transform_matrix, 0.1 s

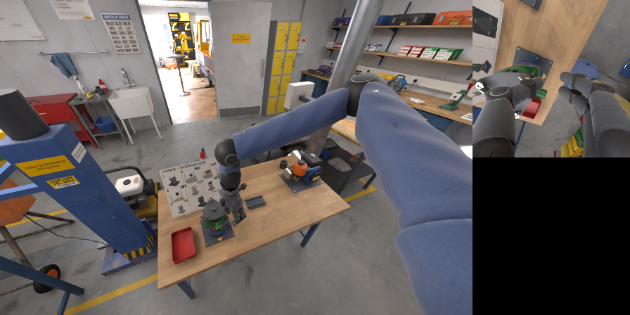R 535 24 217, 1 0 -100, -75 -66 0, 29, tips 0 -26 176, 15 25 178, -15 25 178. Base. Camera 144 -4 880, 77 1 -63, 2 -100 0
matrix: 0.658 -0.753 0.006 0.535 -0.753 -0.658 -0.001 0.024 0.005 -0.004 -1.000 0.217; gripper: 0.029; thumb: 0.000 -0.026 0.176; index: 0.015 0.025 0.178; middle: -0.015 0.025 0.178
base: 0.000 0.000 0.000

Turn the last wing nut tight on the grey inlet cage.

matrix: 0.661 -0.750 0.003 0.530 -0.750 -0.661 -0.003 0.044 0.004 0.000 -1.000 0.217; thumb: 0.000 -0.025 0.175; index: 0.015 0.025 0.177; middle: -0.015 0.026 0.178
